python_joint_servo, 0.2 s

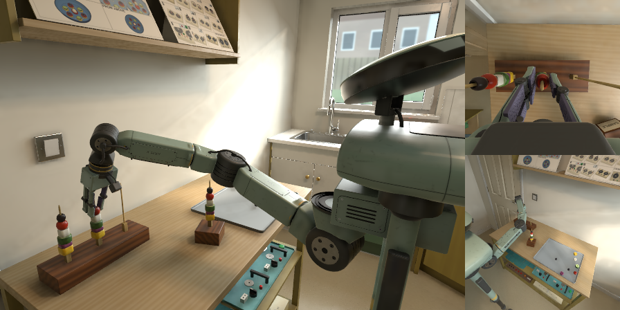R joints 12 109 -83 59 -94 91 -133, 906 202 182, 37 1 -93, 1 -100 0, 26. Torso joints 618. Base. Camera 131 656 574, 50 -82 -27, -85 -52 1
arm.servo_j([0.217, 1.896, -1.442, 1.030, -1.632, 1.586, -2.328])
arm.gripper.move(0.026)
torso.move(0.618)
base.move(0.000, 0.000, 0.000)

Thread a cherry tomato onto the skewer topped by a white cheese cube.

arm.gripper.move(0.041)
